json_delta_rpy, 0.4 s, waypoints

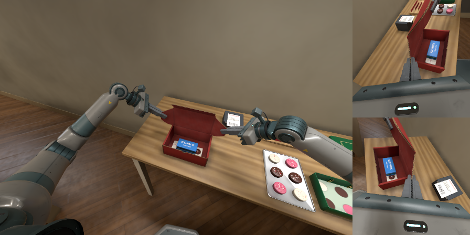R 581 -147 174, 47 56 -68, 81 -59 7, 2. L 639 165 174, 24 -69 -68, -96 -27 -7, 2. Base. Camera 135 14 666, 71 12 -70, 17 -99 0

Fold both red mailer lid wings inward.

{"right": {"position": {"x": -10.7, "y": 15.7, "z": -4.3}, "rotation": {"roll": 1.1, "pitch": 0.8, "yaw": -18.7}, "grip": 0.00}, "left": {"position": {"x": -16.7, "y": -9.6, "z": -3.3}, "rotation": {"roll": -1.0, "pitch": 1.3, "yaw": 18.5}, "grip": 0.00}, "base": {"forward": 0.0, "left": -0.1, "turn_left": 0.0}}
